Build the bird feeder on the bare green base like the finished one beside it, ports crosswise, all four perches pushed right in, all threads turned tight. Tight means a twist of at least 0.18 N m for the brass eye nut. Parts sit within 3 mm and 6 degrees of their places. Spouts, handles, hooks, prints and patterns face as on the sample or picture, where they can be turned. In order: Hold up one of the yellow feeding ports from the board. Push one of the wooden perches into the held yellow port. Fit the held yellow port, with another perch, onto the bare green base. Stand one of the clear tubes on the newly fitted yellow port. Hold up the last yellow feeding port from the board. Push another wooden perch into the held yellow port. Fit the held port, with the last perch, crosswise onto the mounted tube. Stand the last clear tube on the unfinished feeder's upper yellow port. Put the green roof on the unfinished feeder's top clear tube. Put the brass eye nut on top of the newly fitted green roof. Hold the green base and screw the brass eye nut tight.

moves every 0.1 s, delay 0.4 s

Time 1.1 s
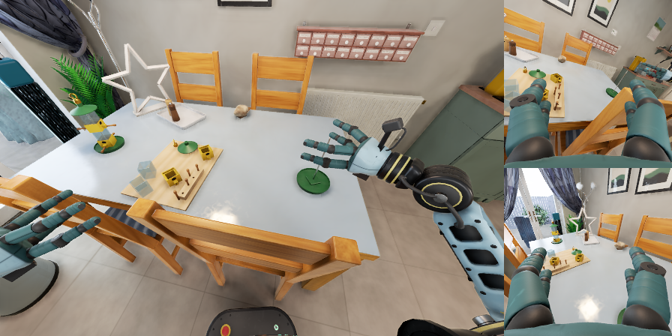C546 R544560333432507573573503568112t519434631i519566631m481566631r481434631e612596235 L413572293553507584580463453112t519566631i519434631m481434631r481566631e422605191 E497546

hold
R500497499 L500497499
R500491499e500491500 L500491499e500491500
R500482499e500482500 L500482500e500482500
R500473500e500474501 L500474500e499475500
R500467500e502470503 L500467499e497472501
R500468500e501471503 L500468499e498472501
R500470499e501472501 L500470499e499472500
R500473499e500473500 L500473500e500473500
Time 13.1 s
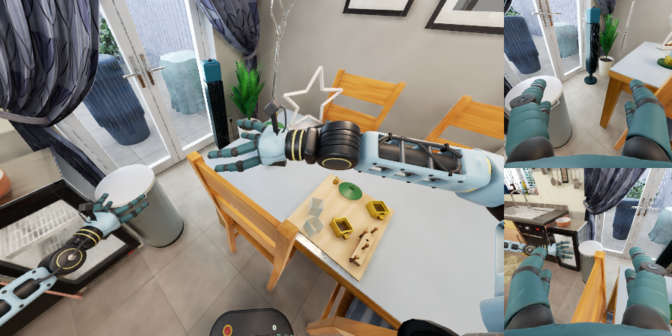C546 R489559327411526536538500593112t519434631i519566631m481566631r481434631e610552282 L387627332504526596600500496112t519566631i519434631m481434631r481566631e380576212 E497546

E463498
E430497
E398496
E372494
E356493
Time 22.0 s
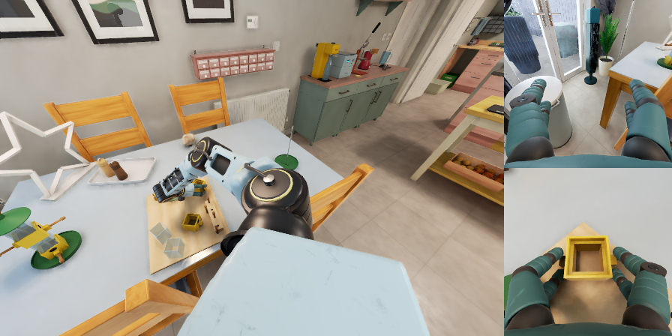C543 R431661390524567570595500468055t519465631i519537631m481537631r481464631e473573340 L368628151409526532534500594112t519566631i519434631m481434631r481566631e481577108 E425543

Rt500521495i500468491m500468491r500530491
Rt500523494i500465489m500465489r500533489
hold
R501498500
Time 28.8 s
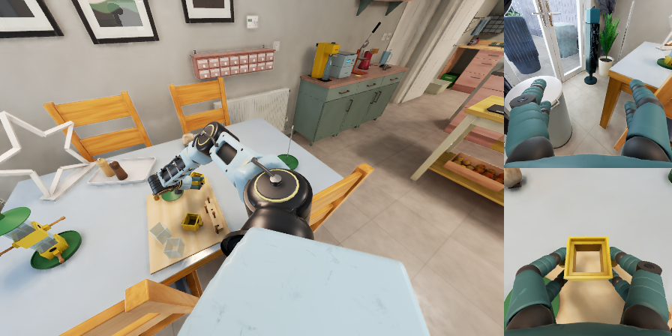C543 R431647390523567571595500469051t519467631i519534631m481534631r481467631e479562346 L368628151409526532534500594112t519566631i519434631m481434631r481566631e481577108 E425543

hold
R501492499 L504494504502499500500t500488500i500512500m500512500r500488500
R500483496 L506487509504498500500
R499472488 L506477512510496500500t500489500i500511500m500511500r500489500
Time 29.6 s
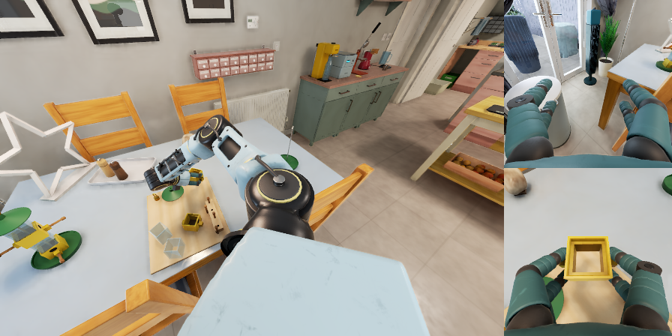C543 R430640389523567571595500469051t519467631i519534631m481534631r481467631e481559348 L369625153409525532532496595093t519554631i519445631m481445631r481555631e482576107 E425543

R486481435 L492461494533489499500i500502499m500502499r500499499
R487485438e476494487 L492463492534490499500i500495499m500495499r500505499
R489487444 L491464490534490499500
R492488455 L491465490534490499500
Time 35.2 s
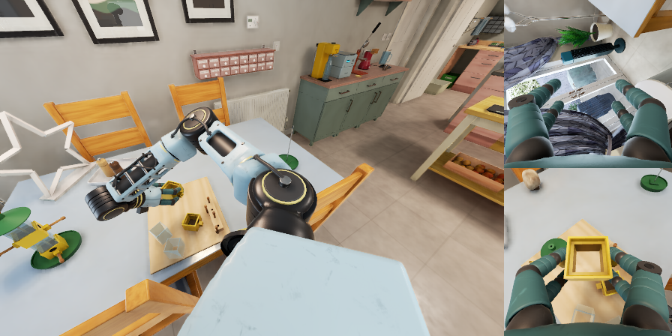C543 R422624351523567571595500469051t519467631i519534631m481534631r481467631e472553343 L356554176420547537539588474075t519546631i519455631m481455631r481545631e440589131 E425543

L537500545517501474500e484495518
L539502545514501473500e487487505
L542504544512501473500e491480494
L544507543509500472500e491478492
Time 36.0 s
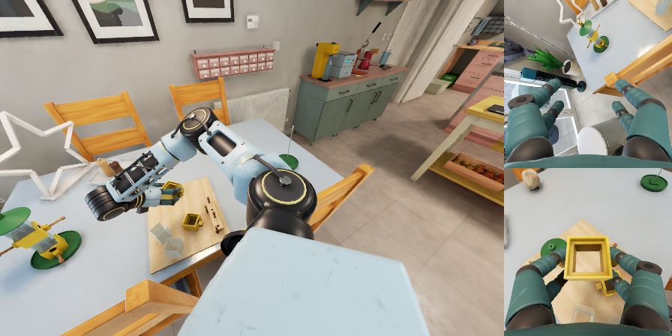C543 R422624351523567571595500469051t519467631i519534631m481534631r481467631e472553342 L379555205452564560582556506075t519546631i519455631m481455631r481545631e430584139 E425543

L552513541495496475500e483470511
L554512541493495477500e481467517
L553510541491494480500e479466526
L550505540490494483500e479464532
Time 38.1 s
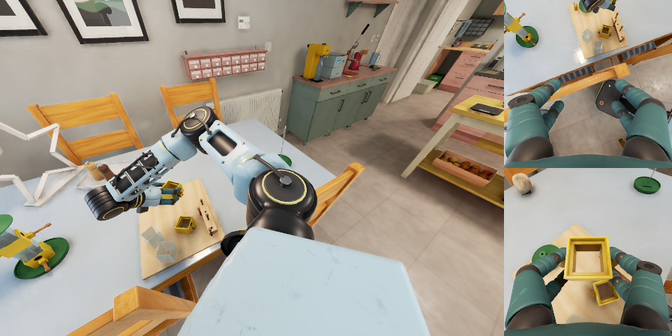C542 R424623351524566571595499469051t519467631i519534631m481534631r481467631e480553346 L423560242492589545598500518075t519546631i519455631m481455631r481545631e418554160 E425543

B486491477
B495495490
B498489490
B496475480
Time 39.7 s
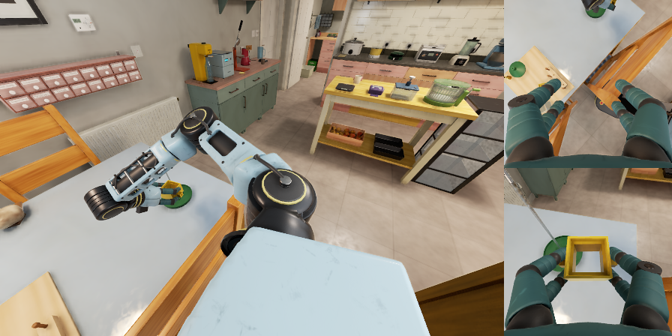C543 R422623350523567570595500469051t519467631i519534631m481534631r481467631e473553342 L421560242491589544598501518075t519546631i519455631m481455631r481545631e414554156 E425543

hold
hold
hold
hold
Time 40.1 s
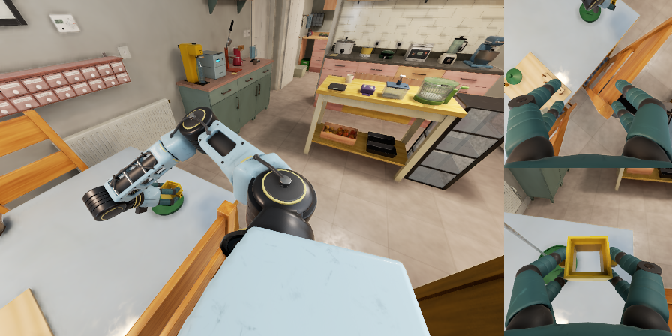C542 R422623351523567571595500469051t519467631i519534631m481534631r481467631e472553343 L421560242491589545598500518075t519546631i519455631m481455631r481545631e415554157 E425543

hold
hold
hold
hold
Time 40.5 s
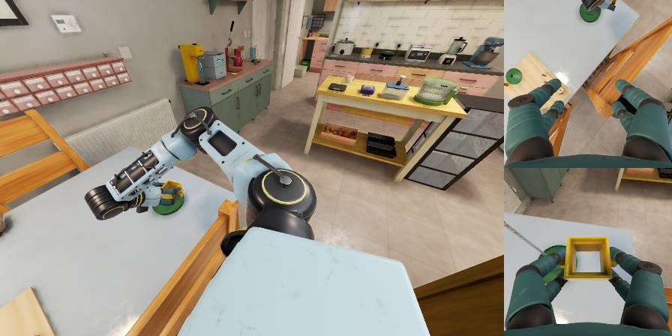C543 R422623351523567570595500469051t519467631i519534631m481534631r481467631e472553342 L422560242491589544598501518075t519546631i519455631m481455631r481545631e414554155 E425543

hold
E507500
E527501
E558503
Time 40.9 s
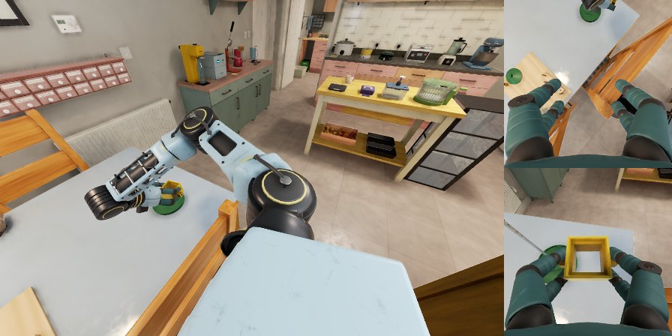C543 R422623351523567570595500469051t519467631i519534631m481534631r481467631e472553342 L422560242491589545598501518075t519546631i519455631m481455631r481545631e415554156 E425543

E592505
E621506
E639507
E645507
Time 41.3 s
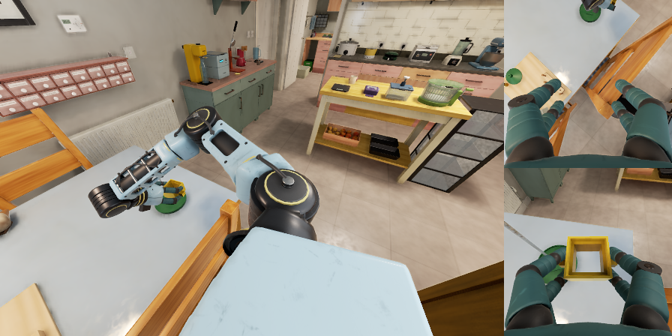C543 R430623355527567569593500463051t519467631i519534631m481534631r481467631e479553344 L423560247494589545599501512075t519546631i519455631m481455631r481545631e411554161 E428543

E638507
E619506
E590505
E554503
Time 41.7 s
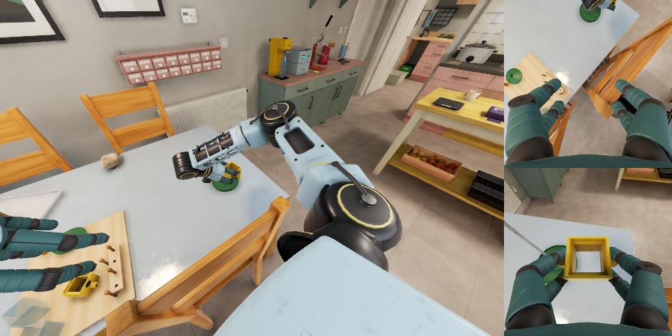C544 R501623374557567547563500422051t519467631i519534631m481534631r481467631e538553340 L442559283517589542593501462075t519546631i519455631m481455631r481545631e389553214 E457544

hold
hold
hold
hold
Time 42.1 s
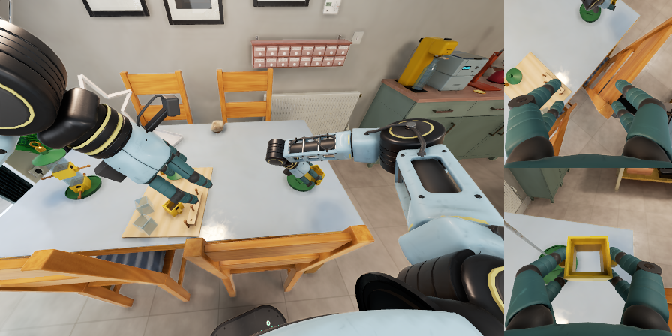C546 R570622356573567514519500402051t519467631i519534631m481534631r481467631e587552309 L475559304535589529564501423075t519546631i519455631m481455631r481545631e396553269 E486546

hold
hold
R492497499 L497506501t500495500i500506500m500506500r500495500
R483495498499502501500 L494514503500499500500t500489500i500512500m500512500r500488500
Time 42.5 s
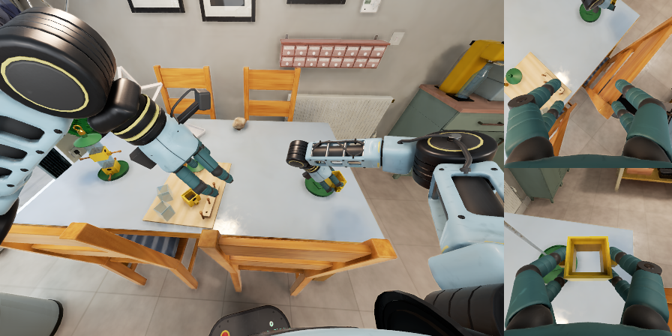C546 R577622352573567510513500401051t519467631i519534631m481534631r481467631e591552304 L479559306536589527559501419075t519546631i519455631m481455631r481545631e398553275 E489546

R469492495498506504500 L487525507501497499500t500489500m500512500
R460489491497511508500 L481534512502495499500t500488500i500512500m500512500r500488500
R454487485495516512500e477494510 L475540520503490498500t500488500i500512500m500512500r500488500
R454486481493521516500e478487509 L470543526504486498500t500488500i500512500m500512500r500488500
R457487479491525518500e481485507 L469544531505482497500t500497499i500502499m500502499r500498499
R460488479491527520500 L469545532506479497500t500490497i500516496m500516496r500484496
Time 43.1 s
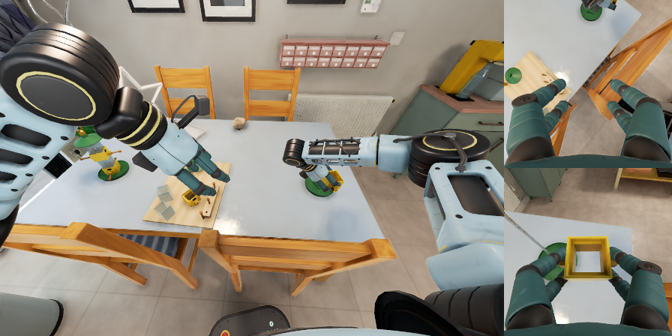C546 R571621352572569506510499400051t519467631i519534631m481534631r481467631e586552306 L477564308536589528561501421055t519535631i519465631m481465631r481535631e395557271 E489546

R464488481490528521500 L470547532507478496500t500496500i500505500m500505500r500495500
R466489484490528521500 L472550529507478496500t500489497i500517495m500517495r500483495
R468490487490529521500 L474554524507479496500t500500501i500499501m500498501r500501501
R469491490490529521500 L476557518507479497500
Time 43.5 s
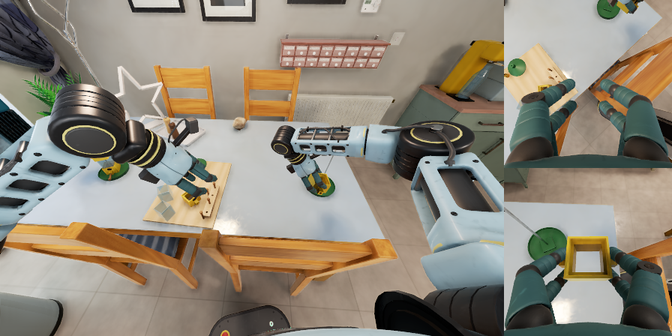C546 R557617346559580485487491401051t519467631i519534631m481534631r481467631e581548309 L468578317534586537572501431034t519525631i519475631m481475631r481526631e389565263 E489546

R469491494490529521500 L478561511507480497500
R469491497490529522500 L481563504506482497500
R469492501491529522500e503509499 L483565498505483497500i500498501e497521475
R468492505491529521500 L485566494505485497500e499520476
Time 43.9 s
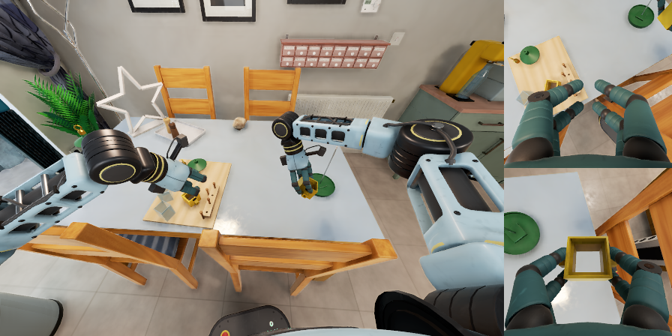C546 R544614340531587462461475411051t519467631i519534631m481534631r481467631e582550308 L459594327527582550587502450016t519517630i519485629m481485629r481515629e385572254 E489546

R467492509491529521500 L487566492505486498500e502521479
R465492513490529521500 L490564492504488498500
R463492516490529521500 L493560494503490499500
R462492519491529521500 L495554497502493499500
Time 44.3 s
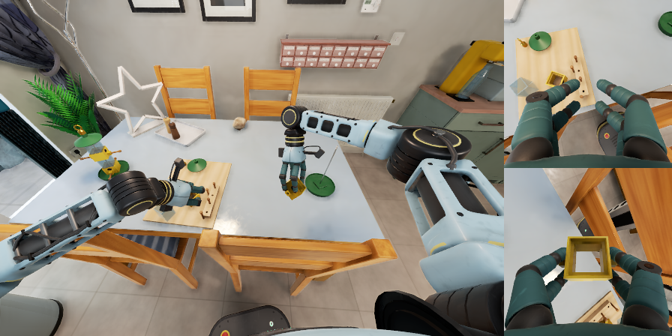C546 R533611339496586449444455430051t519467631i519534631m481534631r481467631e583553308 L452615329518578560595501469023t519520631i519481631m481480631r481519631e384580246 E489546

R460492522491528520500 L497543500502495499500
R457492525492527520500 L499532502
R453491526492526519500 L500519501
R450491526492525518500
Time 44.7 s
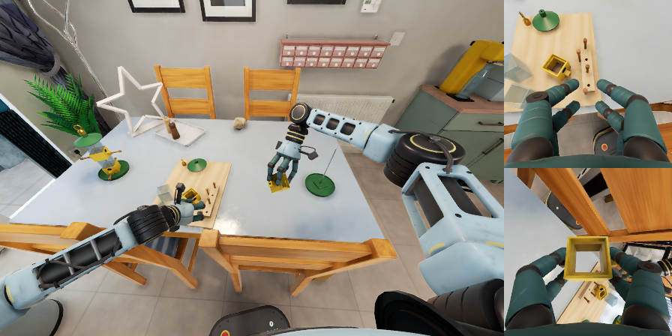C546 R521609344460575447438435455051t519467631i519534631m481534631r481467631e582558308 L449636328512575565598500482023t519520631i519480631m481480631r481519631e386587241 E489546

R448490524493521515500
R450490520495517512500
R457491514497512509500
R467493509
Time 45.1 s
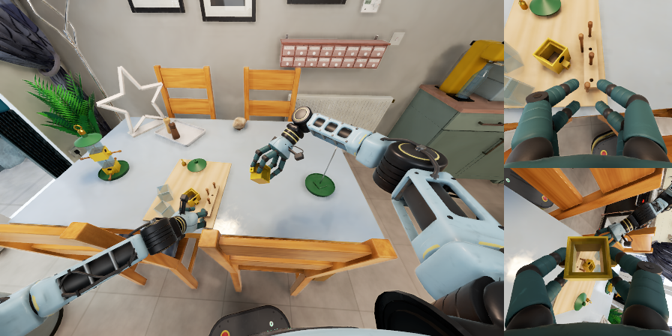C546 R505606352431558456444419480051t519467631i519534631m481533631r481467631e578564309 L448646328510574566599500485023t519520631i519480631m481480631r481519631e388591240 E489546

R480496504
R490497501500502501500
hold
R500499499
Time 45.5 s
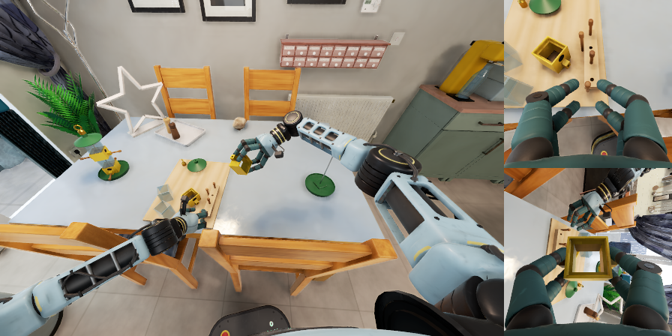C546 R490602358418546466453412494051t519467631i519534631m481533631r481467631e570567310 L448646328510574566599500485023t519520631i519480631m481480631r481519631e388591239 E489546

hold
hold
L500506501
L501512503
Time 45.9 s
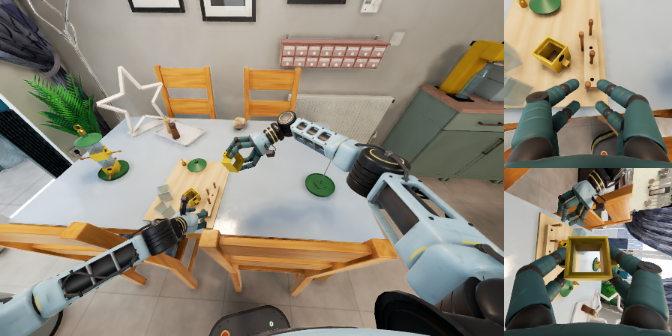C546 R486602359417545468454411495051t519467631i519534631m481533631r481467631e569567310 L448646328510574566599500485023t519520631i519480631m481480631r481519631e388591240 E489546

L501518505e507505507
L502519505500500501500
L501517505
L501514503
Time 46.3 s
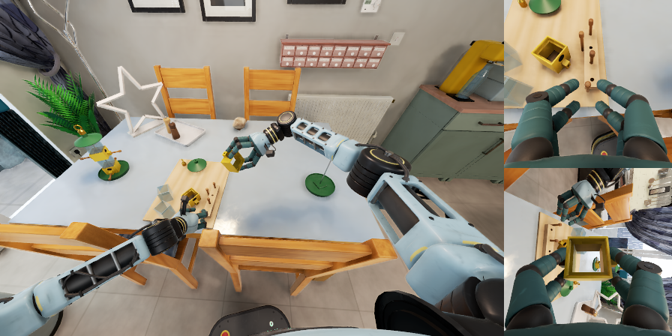C546 R486602359417545468454411495051t519467631i519534631m481533631r481467631e569567310 L448648329510574566599500485023t519520631i519480631m481480631r481519631e389591240 E489546

L500509502
hold
hold
Lt500496501i500505500m500504501r500496501
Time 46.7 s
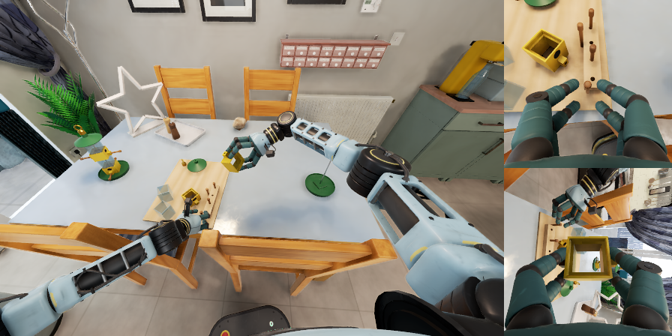C546 R486602359417545468454411495051t519467631i519534631m481533631r481467631e569567310 L448654331509574566599500486023t519520631i519480631m481480631r481519631e391593241 E489546

hold
Lt500495500i500505500m500504500r500496500
Lt500494500i500505500m500506500r500494500
Lt500494500i500505500m500506500r500494500
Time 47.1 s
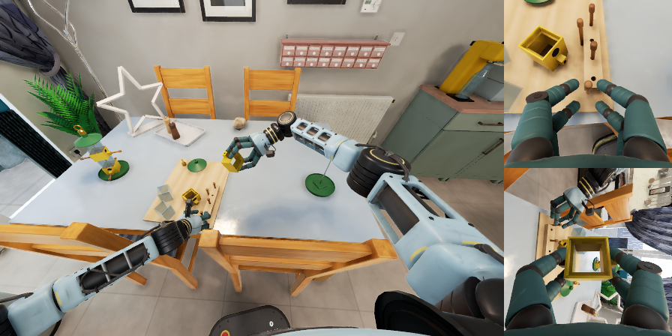C546 R486602359417545468454411495051t519467631i519534631m481533631r481467631e569567310 L448655331509574566599500485022t519519631i519481631m481481631r481519631e391594242 E489546

Lt500494500i500505500m500505500r500495500
Lt500499500i500501500m500506500r500494500
Lt500500499m500506500r500494500
Lm500506500r500494500
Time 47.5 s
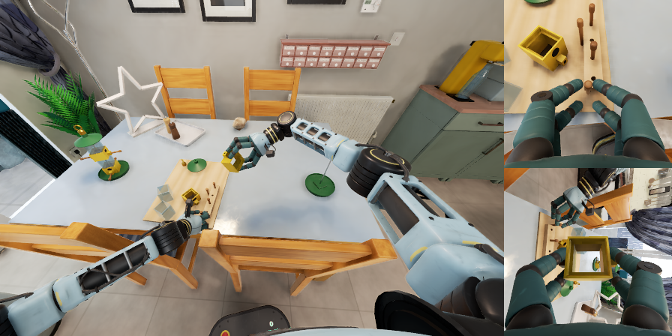C546 R486602359417545468454411495051t519467631i519534631m481533631r481467631e569567310 L448655331509574566599500485009t519512632i519487631m481487631r481513631e391594242 E489546

Lt500495498i500506498m500503498r500497498
Lt500491497i500512495m500508495r500491495
Lt500487495i500518492m500514492r500485492
Lt500487494i500520490m500516491r500484491
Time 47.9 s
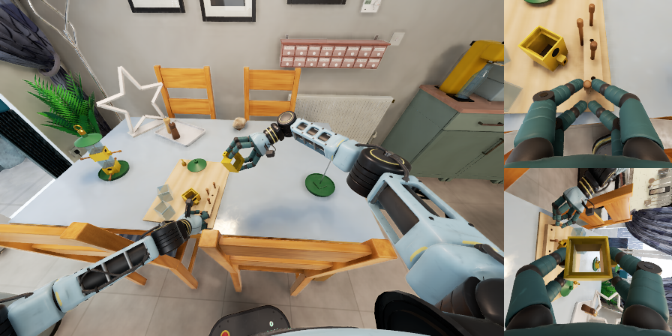C546 R486602359417545468454411495051t519467631i519534631m481533631r481467631e569567310 L448655331509574566599500485009t519512631i519486632m481493632r481507632e391594242 E489546

Lt500488495m500515492
Lt500489495
hold
L501499499
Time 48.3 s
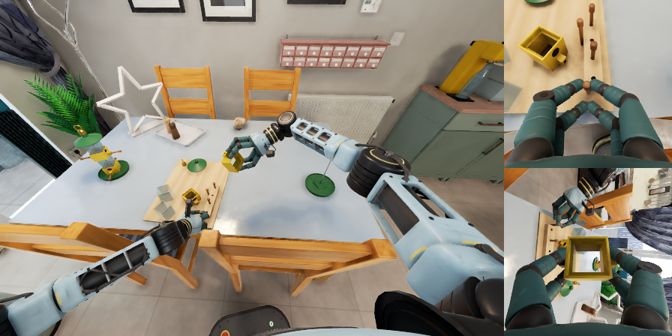C546 R486602359417545468454411495051t519467631i519534631m481533631r481467631e569567310 L448655331509574566599500485005t519509631i519488631m481494630r481505630e391594242 E489546

L501494499
L501489499
L500481499
L500475499
L500468499
L500464500
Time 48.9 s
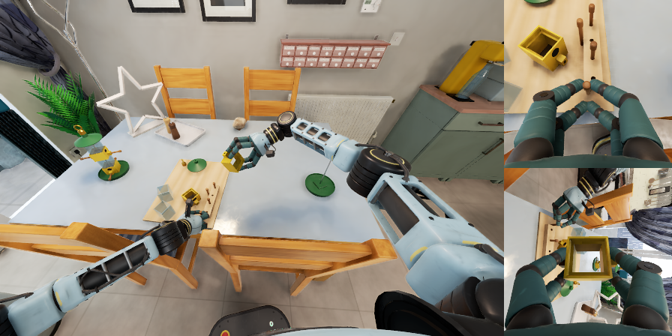C546 R486602359417545468454411495051t519467631i519534631m481533631r481467631e569567310 L448654331509574566599500485005t519509631i519488631m481494630r481505630e391594242 E489546

L501466500
L500473499e494489505
L501483499
hold
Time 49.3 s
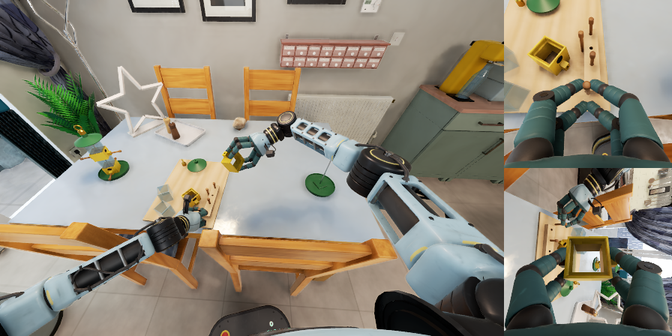C546 R486602359417545468454411495051t519467631i519534631m481533631r481467631e569567310 L448646331509574566599500486005t519509631i519488631m481494630r481505630e389591242 E489546

hold
L500499499
hold
hold
